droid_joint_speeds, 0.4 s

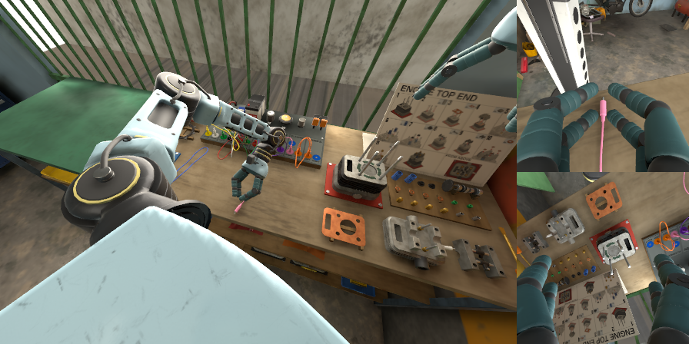R joints 126 -12 -128 24 -37 107 121, 547 -25 1227, 0 0 -100, 0 100 0, 112, tips 19 -66 131, 19 66 131, -19 66 131, -19 -66 131. L joints 86 54 -121 90 -52 102 129, 275 283 885, -86 -15 -48, -18 98 1, 10, tips 18 13 131, 19 -13 131, -19 -13 131, -19 13 131. Torso joints 707. Base. Head 43 54. Camera 107 51 1398, 43 40 -81, 68 -74 0

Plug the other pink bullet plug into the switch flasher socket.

[0.03, 0.03, 0.01, 0.07, 0.01, -0.02, 0.02, 0.00, 0.000, 0.000, 0.000, 0.000, 0.000, 0.000, 0.000, 0.000, 0.000, 0.000, 0.000, 0.000, -0.38, -0.37, -0.03, -0.64, 0.21, 0.30, -0.28, 0.91, 0.000, 0.000, 0.000, 0.000, 0.000, 0.000, 0.000, 0.000, 0.000, 0.000, 0.000, 0.000, 0.000, 0.000, 0.000, 0.000, 0.00, 0.00]
